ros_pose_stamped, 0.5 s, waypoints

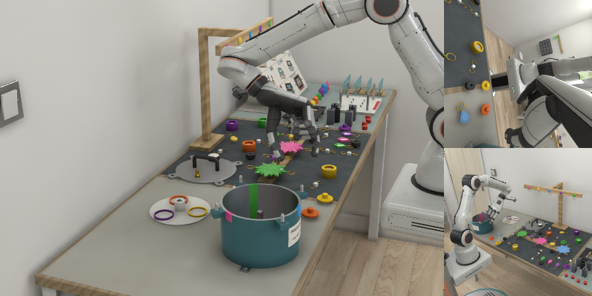R 418 166 181, -36 43 -83, -79 -61 3, 46, tips 21 20 177, 21 113 178, 9 62 105, -14 57 94, -31 55 84. Base. Camera -84 1557 790, 43 -82 -37, -89 -45 -3
pose: {position: {x: 0.4181, y: 0.1656, z: 0.1808}, orientation: {x: -0.856, y: 0.428, z: 0.266, w: 0.115}}
gripper: {position: 0.0464}
thumb: {thumb_x: 0.0210, thumb_y: 0.0196, thumb_z: 0.1766}
index: {index_x: 0.0214, index_y: 0.1131, index_z: 0.1781}
middle: {middle_x: 0.0091, middle_y: 0.0616, middle_z: 0.1053}
ring: {ring_x: -0.0142, ring_y: 0.0572, ring_z: 0.0937}
little: {little_x: -0.0305, little_y: 0.0553, little_z: 0.0842}
base: {forward: 0.0000, left: 0.0000, turn_left: 0.000}

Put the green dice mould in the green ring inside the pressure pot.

pose: {position: {x: 0.4200, y: 0.1663, z: 0.1796}, orientation: {x: -0.856, y: 0.428, z: 0.267, w: 0.115}}
gripper: {position: 0.0468}
thumb: {thumb_x: 0.0210, thumb_y: 0.0199, thumb_z: 0.1766}
index: {index_x: 0.0209, index_y: 0.1126, index_z: 0.1781}
middle: {middle_x: 0.0091, middle_y: 0.0616, middle_z: 0.1054}
ring: {ring_x: -0.0144, ring_y: 0.0579, ring_z: 0.0930}
little: {little_x: -0.0302, little_y: 0.0555, little_z: 0.0841}
base: {forward: -0.0332, left: -0.0193, turn_left: 0.001}
